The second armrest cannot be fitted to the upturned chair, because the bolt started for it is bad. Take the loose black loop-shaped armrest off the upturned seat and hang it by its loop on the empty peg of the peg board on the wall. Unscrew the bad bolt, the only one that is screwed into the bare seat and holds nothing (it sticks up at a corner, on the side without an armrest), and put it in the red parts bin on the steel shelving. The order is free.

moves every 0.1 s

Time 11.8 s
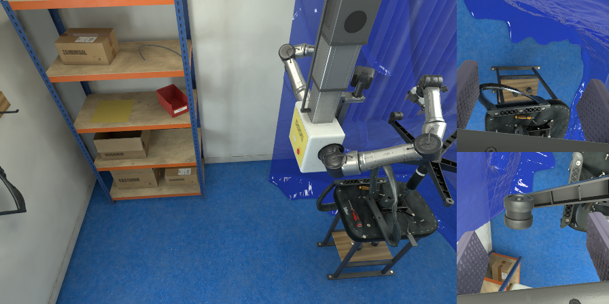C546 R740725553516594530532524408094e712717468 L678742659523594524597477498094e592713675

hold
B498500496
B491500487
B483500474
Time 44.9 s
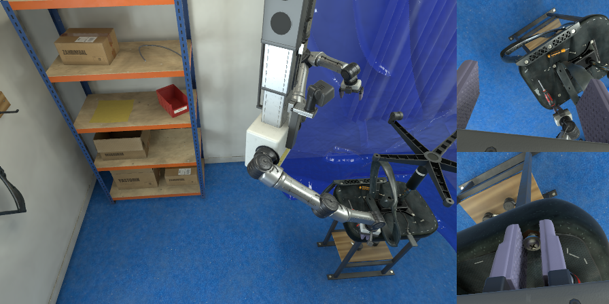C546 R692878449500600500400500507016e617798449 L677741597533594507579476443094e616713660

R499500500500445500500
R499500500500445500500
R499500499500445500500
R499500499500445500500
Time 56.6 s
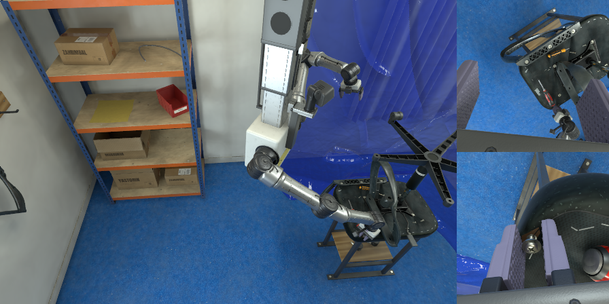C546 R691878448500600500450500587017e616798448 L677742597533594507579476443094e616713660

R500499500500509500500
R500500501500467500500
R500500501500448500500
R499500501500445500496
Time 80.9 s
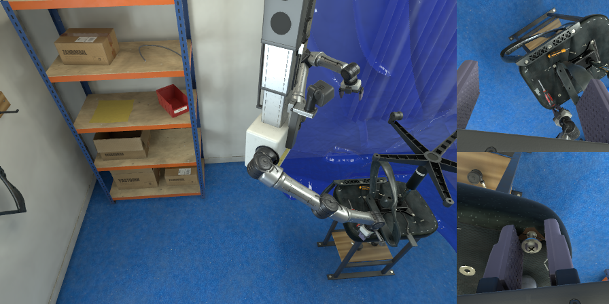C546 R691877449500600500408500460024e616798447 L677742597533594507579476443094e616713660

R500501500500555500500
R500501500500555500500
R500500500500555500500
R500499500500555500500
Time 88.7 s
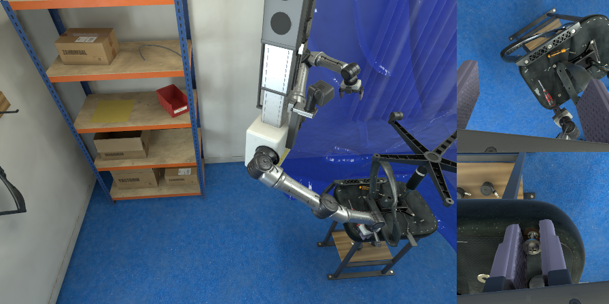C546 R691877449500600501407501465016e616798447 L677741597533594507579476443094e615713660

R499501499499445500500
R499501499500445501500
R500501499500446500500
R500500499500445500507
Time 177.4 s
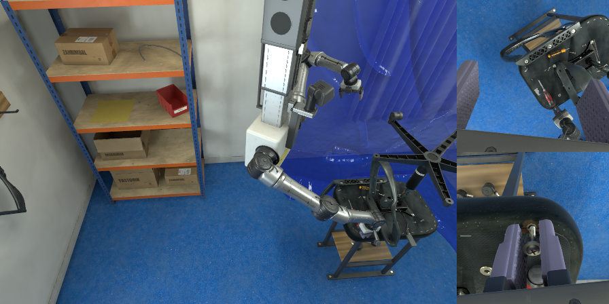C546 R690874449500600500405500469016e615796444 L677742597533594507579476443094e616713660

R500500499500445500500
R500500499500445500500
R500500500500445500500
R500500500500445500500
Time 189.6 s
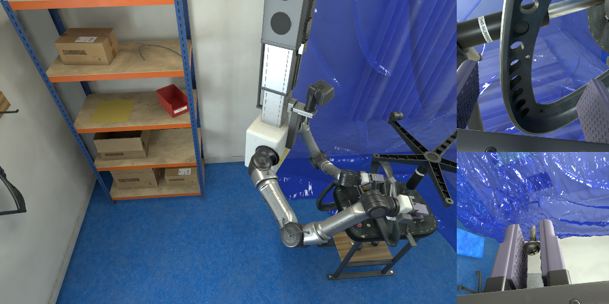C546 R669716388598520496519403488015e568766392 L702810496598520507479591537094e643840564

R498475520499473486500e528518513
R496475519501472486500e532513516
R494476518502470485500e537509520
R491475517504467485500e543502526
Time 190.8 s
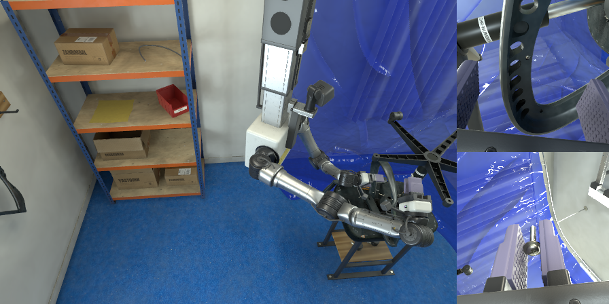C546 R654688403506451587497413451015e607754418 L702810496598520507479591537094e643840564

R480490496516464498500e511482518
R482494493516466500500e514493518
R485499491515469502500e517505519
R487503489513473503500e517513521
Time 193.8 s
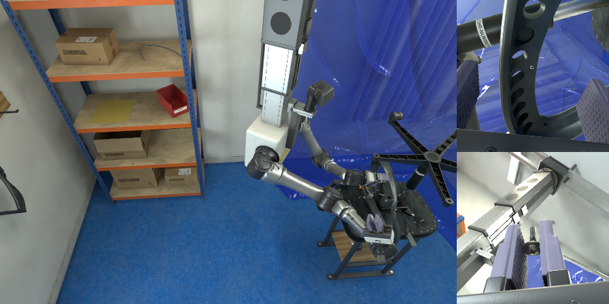C546 R630734393453417529574445462015e622790453 L711810497598520507479591537094e647838564

R454518507486500493500e479538486 L524499502
R454519506486500493500e475538482 L522499502
R454520504485499493500e475532482 L520500502
R455521502485498494500 L519500501
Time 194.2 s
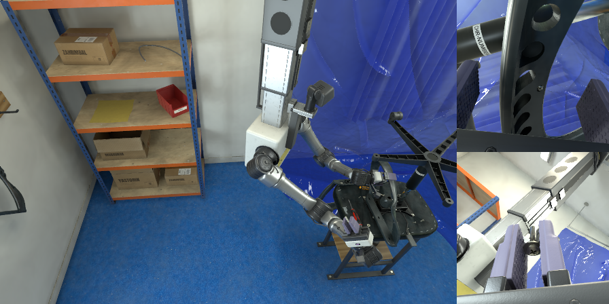C546 R613741395446428543569433474015e612805446 L720810498598520507479591537094e651836565

R457520500486498494500 L516500501
R462519499488498494500 L513500501
R471515499491499496500 L509500501
R482509499494499497500 L505500500
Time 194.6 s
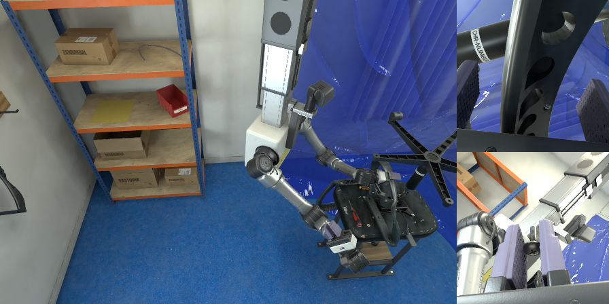C546 R596749395440441554564424490015e606811442 L726810499598520507479591537094e653834565

R492504499
R498501500
hold
L500500500
R499501500 L500500500500501500460
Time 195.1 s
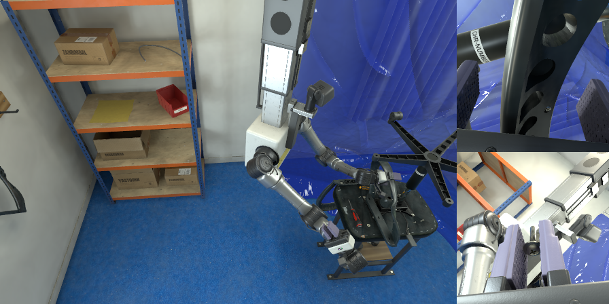C546 R595750395439443554563423491015e606811441 L726810499598520507479591537094e653834565

R493504499498500499500 L500500500500501500460
R485508498495499498500 L500500501500500500460
R473515495491497496500 L500500500
R463522493488496495500
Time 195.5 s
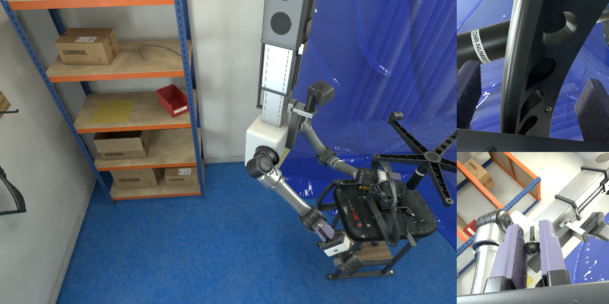C546 R590753394437447556562421496015e603813439 L726810499598520506479591537090e653834565

R457526491486495494500 L500500500500500500460
R455528489485494493500 L500500500500500500460
R455528488485493493500 L500500500500500500460
R456528486485493493500 L500500500500500500460
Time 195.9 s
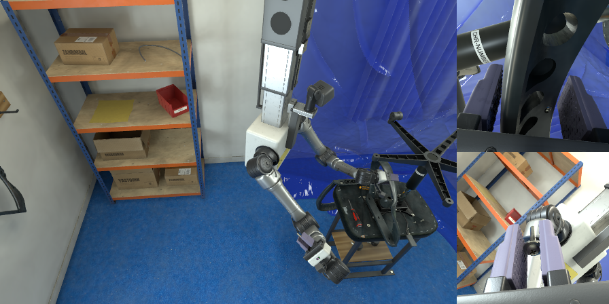C546 R569766389427469560552417521015e594818433 L726810499598520506479591537050e653834565

R457529485486492493500e489503492 L500500500500500500460
R458528484486491492500e503494497 L500501500500500500490
R460528484486491492500e512487499 L500501501502500500490
R462528482487490492500e509490498 L500501501502500500490
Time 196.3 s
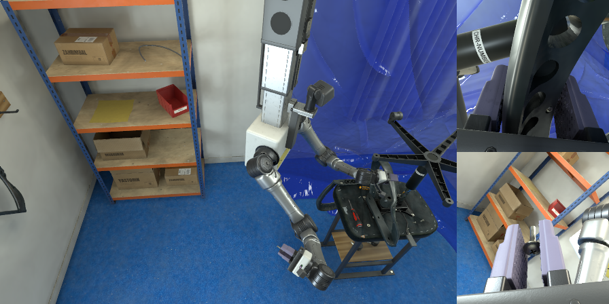C546 R552777383418487556541419541015e593817430 L726809498598520506479591535044e653834565

R463528481487489492500e499498496
R464527482487489492500
R465525482488489492500
R467523481489488492500
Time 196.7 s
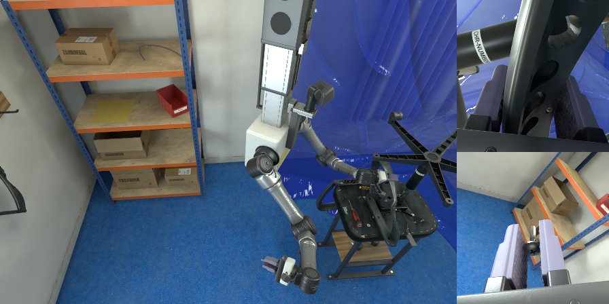C546 R534790374410510542522426564015e591817428 L726809498598520506479591535044e653834565

R469522482489488491500
R471520483489488491500
R473519484490488491500
R474517485491487490500
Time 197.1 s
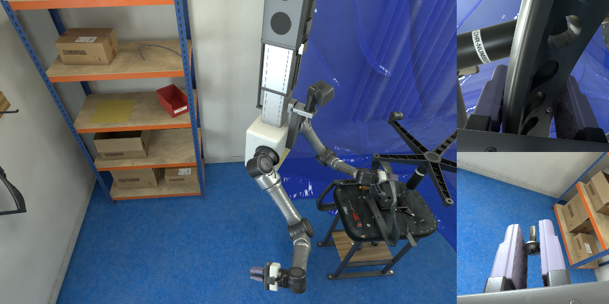C546 R521799366407528523500436577015e587819427 L726809498598520506479591535044e653834565

R476515486491487490500
R478514487491487490500
R480511489492487489500
R482509491493487489500
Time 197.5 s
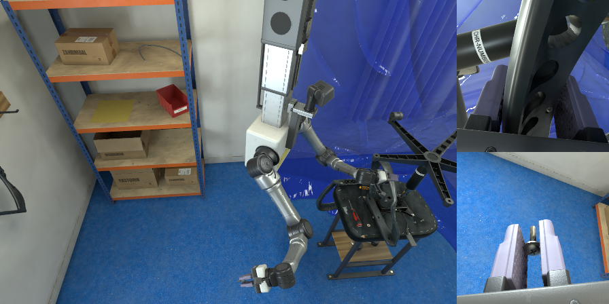C546 R511805360410544500475449582015e587819426 L726809498598520506479591535044e653834565

R483507493493488489500
R485506494493488488500
R487503496493488488500
R488501499494488488500
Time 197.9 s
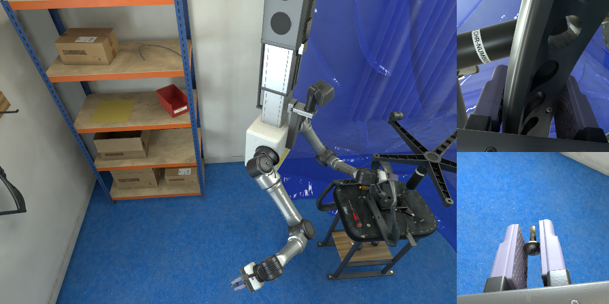C546 R505808358420557482455462581015e588816424 L726809498598520506479591535044e653834565

R490499502495488487500 L500498501
R491496503496488486500e498488488 L500495501
R493494505496489486500 L500487500501500500500
R495493507496489486500 L500480500
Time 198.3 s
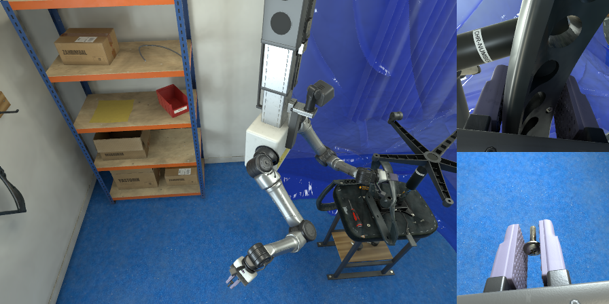C546 R500806359440570462433482572015e587811419 L726808499598521506479590538044e654833564

R497490508497490486500 L501475499497500499500e508493495
R498489509498491487500 L501476499e508493495
R499492508498493491500 L500481499497500499500e505495496
R499495505499495494500 L500489500
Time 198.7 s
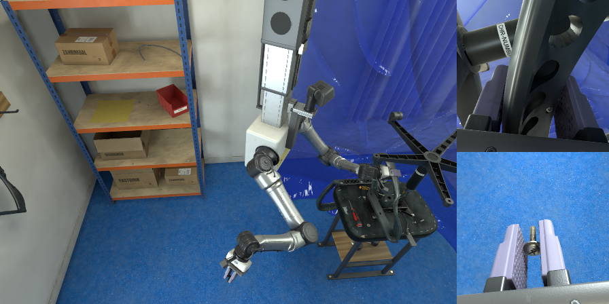C546 R499802362458577453423496563015e585803412 L726800498598521506479591536044e656830562

R500498503 L501494500
R501500501500499499500
hold
L500498500498500500500
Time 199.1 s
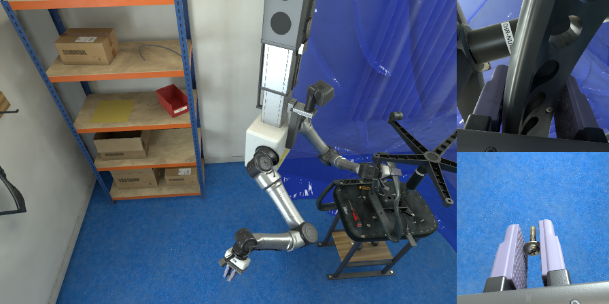C546 R499802363463579451420500560015e585802411 L726798498598520506479591536044e657830562

R500500499
hold
hold
L501498499
hold
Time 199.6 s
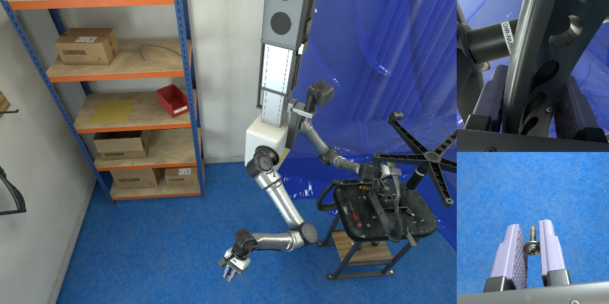C546 R499802363463579451420500560015e585802411 L726798498598520506479591535044e657830562

hold
L501498500
hold
L499498501
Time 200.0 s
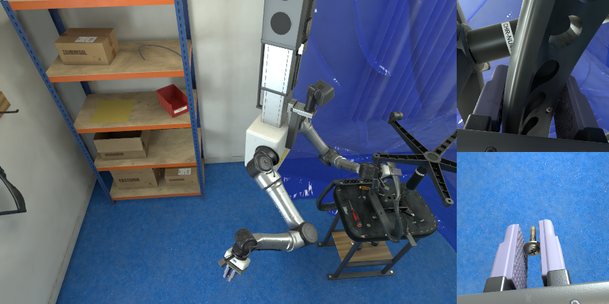C546 R499802363463579451420500560015e585802411 L726798499598520506479591535044e657830562

L495498501
L488497503
L480496504
L471495507e491508505
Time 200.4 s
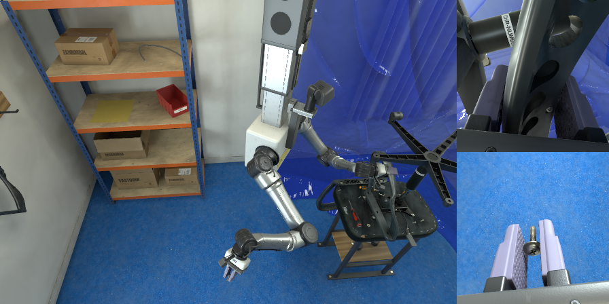C546 R499802363463579451420500560015e585802411 L719797500598521506479591535044e655832563

L464495509498500499500e489510507
L459494510e486512506
L455494511e484512504
L454493511e476516498
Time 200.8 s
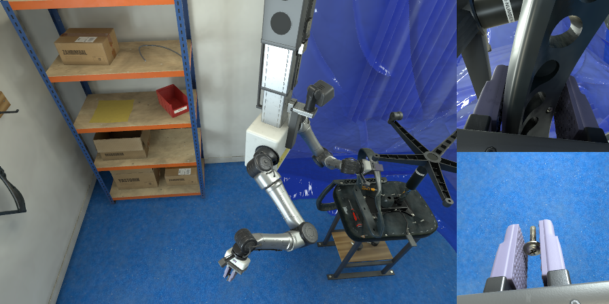C546 R499802363463579451420500560015e585802411 L701795505598520505479591535044e649836565

L456494510e461522488
L461495509e455522484
R500499500 L468495508e459516486
L477496506e470510491
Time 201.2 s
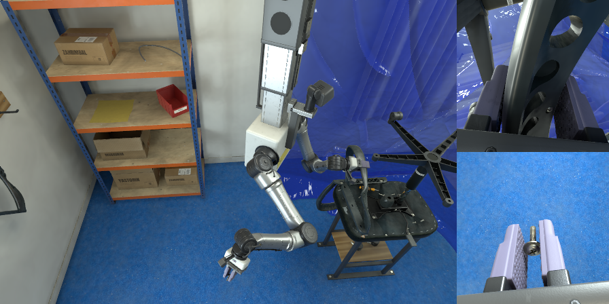C546 R499801363462579451420500560015e585802411 L685793509598520506479591535044e633845560

L486497504e484505495
L493498502
L497498500
hold
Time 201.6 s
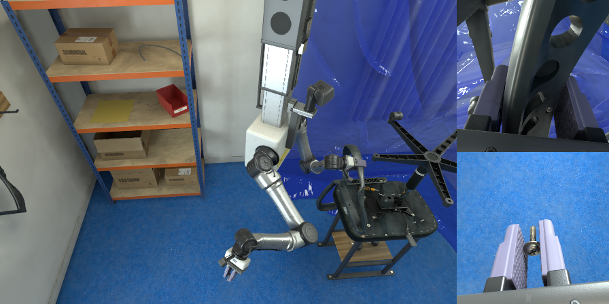C546 R499802363463579451420500560015e585802411 L682793510598520505479592534044e628846559

hold
hold
B500500499
B500500496
B499500492
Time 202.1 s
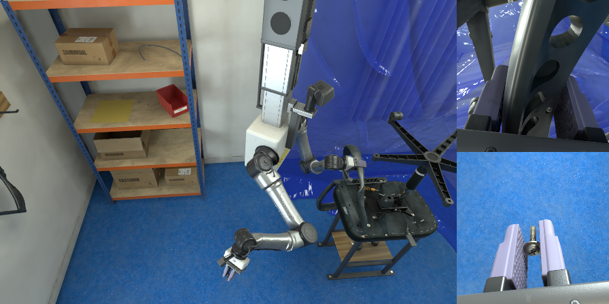C546 R498802364462579451421500561015e584802411 L681793509598520505480592535044e628846559

B498499488
B498498484
B497498479
B496497475
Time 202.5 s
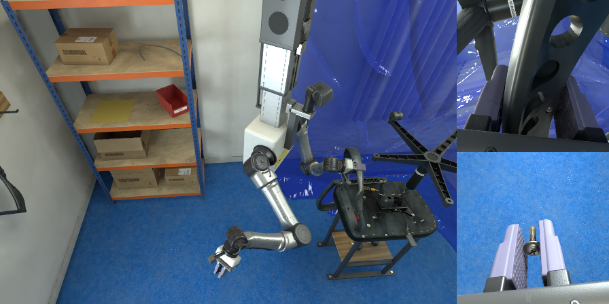C546 R487801367460579453424500565015e577802410 L678793502598520499482592536044e628846555

B495496471
B494495467
B493494463
B492493460
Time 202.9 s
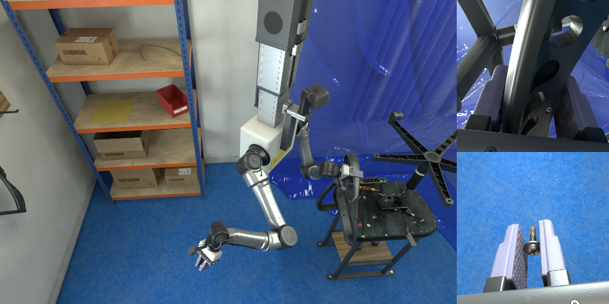C546 R466801375455579458431500573015e561802408 L671793489597520489485592537044e627846548

B491491456
B489489452
B488488448
B487485445
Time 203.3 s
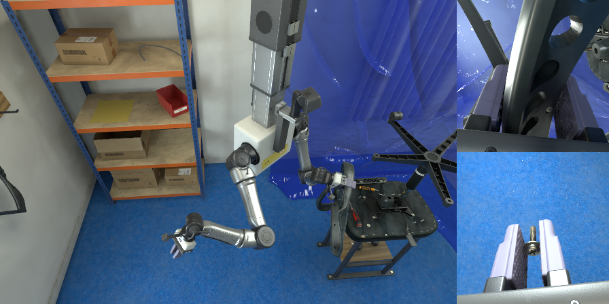C546 R436802390449579465443500582015e536802408 L655793471595520475491592539044e621846537

B486482442
B485479439
B485476436
B484473433
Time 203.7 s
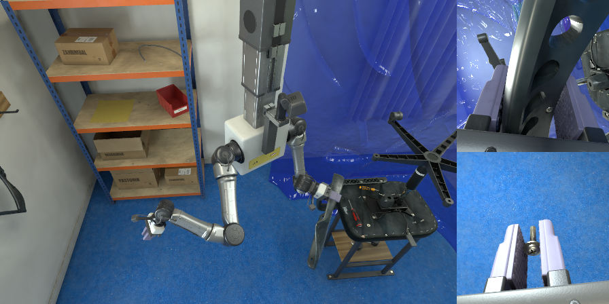C546 R404802409444579474457500591015e502802411 L634793453589520459498592540044e609846522

B484469430
B485465428
B485462426
B486458424
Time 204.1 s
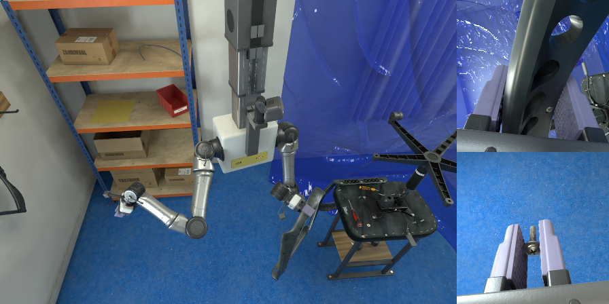C546 R363801439440579487478500598015e459802420 L597793433578520441507592539044e589846505

B488454421
B490451420
B493447418
B496445417
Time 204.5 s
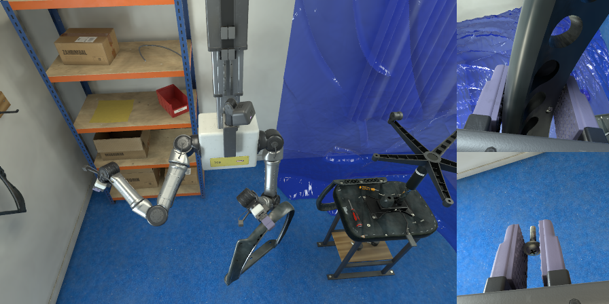C546 R323802479438579502503500600015e412802437 L549793415561520424516592537044e558846487

B499443416
B503441415
L500498500499500500500 B507439414
B511439414
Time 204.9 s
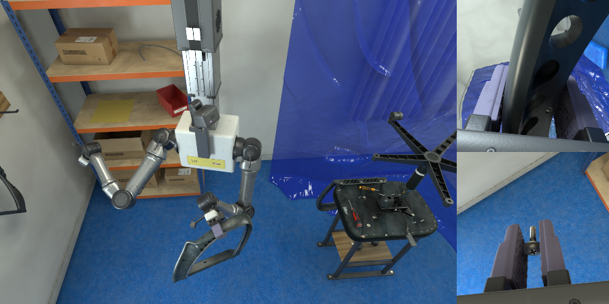C546 R286802530442579520532500595015e364802460 L483793403537519409527592530044e519846472

B516440414
B520441413
B523442413
B526444414
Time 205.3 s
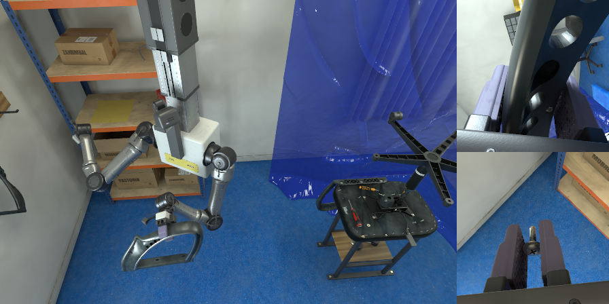C546 R265802575449579534555500583015e323802489 L422793402512519403533592522044e474846459

B530447415
B533451415
B534454415
B536458417
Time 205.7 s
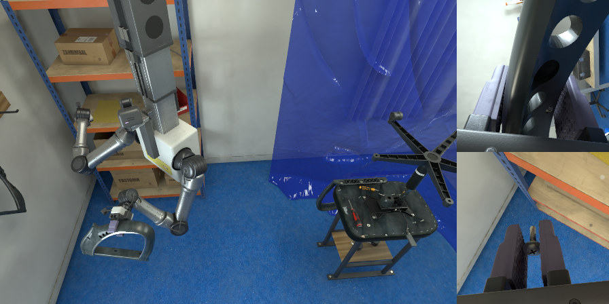C546 R258802612458579545573500568015e291802520 L371793407489519402538592514044e430846452

B537463419
L501499499500500500500 B537467420
B537471422
B536475424
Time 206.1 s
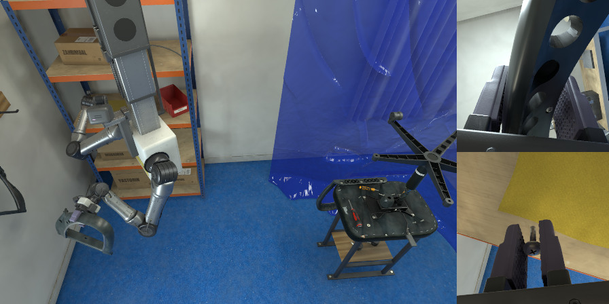C546 R263802651472579555589500546015e271802549 L317793423463519409541591503044e389846449

B535479426
B533482428
B531485430
B529489433
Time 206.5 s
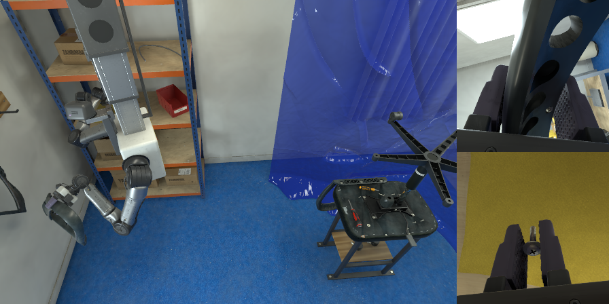C546 R278801675484579560597500525015e263802575 L280793441444519419540591494044e356846452

B527492436
B524493440
B522495442
B519497445
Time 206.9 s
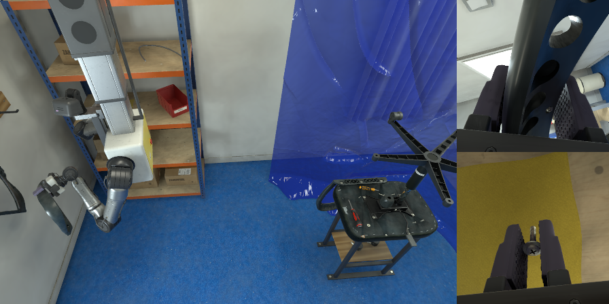C546 R297801690496579562600500507015e264802595 L256793459430519431539591487044e332846456

B517497448
B515498453
B513500456
B510500460
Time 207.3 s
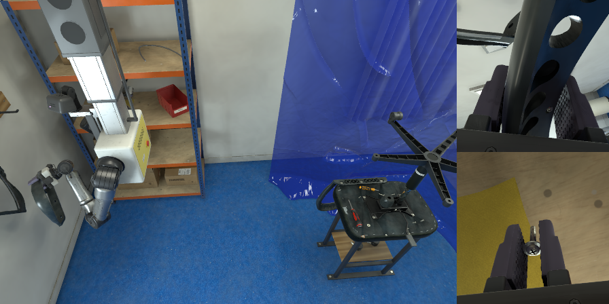C546 R316801698504579561600500493015e269802609 L242793475421519441536591482044e316846462

B509500463
B507501467
B506500471
B505500475
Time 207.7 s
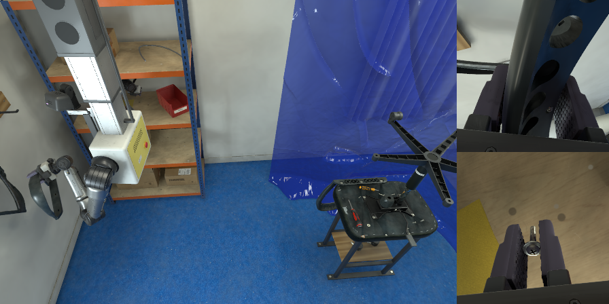C546 R330802701510579561599500483015e275802618 L236793487416519449534591478044e307846467

B504501479
L500498500502500500500 B503500484
B502500488
B501501492
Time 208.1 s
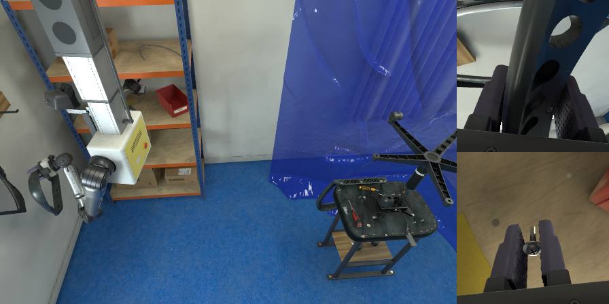C546 R337801702513579560598500479015e279802622 L233793493414521454534591477044e302846470

hold
hold
L499498500501500501500
hold
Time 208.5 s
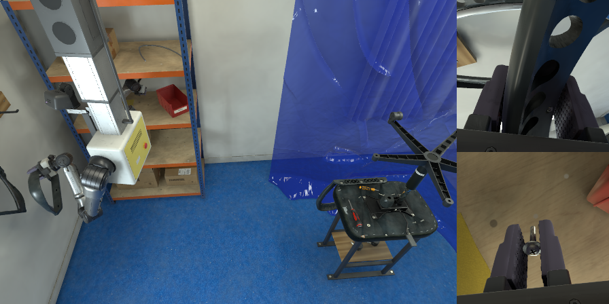C546 R338802702514579560598500478015e280802623 L233793493414520454534591477044e302846470

hold
R501499500500501500500 L499496505499501500500
R504497500500502501500 L498493512497502500500
R507495501501504501500 L496488523495504500500
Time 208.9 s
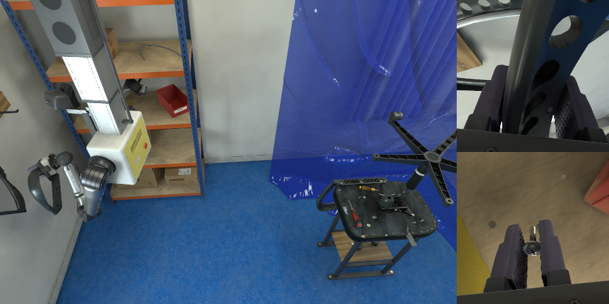C546 R339801702514579560597500476015e280802623 L232791496413519454534590472044e301845471

R511493501501506501500 L495484533493506500500e491492525
R515490501501508502500 L493481542490508499500e493490534
R519487501501510502500 L493478547488509498500e488486533
R522486502501511502500 L493477550488510498500e482483529
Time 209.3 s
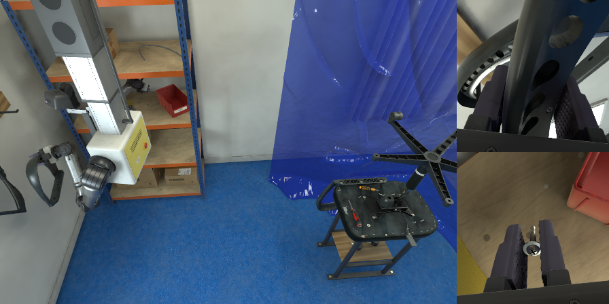C546 R345797702519578559594503466015e281798628 L230784512409515461533583455044e296841484

R524487501501511503500 L492476549488510499500e480481527
R526488501501511503500 L492477549487510499500e476477521
R528490502501510502500 L493477549486509499500e475474520
R529493502501509502500 L493477549486509499500e480474523
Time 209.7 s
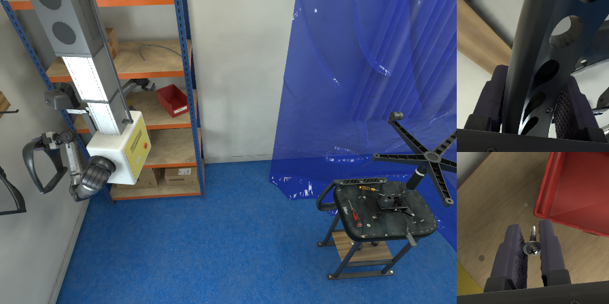C546 R358791703526578557586508450015e285794636 L226774536404510473527569433044e286831494

R532495502501508502500 L492477549486510499500e484474525
R535497502500507501500 L492477550486510498500e487473526
R536498502500507501500 L493478550486510498500e484469523
R536499502501507501500 L493478550485509499500e477462517
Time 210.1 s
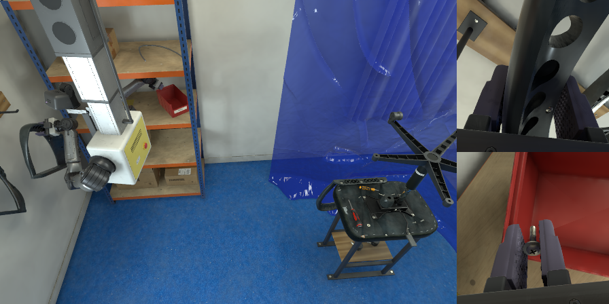C546 R374790704531579554580510440015e293791646 L223764558402510485518552417044e279818505

R535500502501506501500 L493477549485509499500e475457514
R533500502500506501500 L492477548485510499500e475452513
R531500502500505501500 L493478548485510498500e476447512
R525500502501504501500 L493480543486508499500e480448511
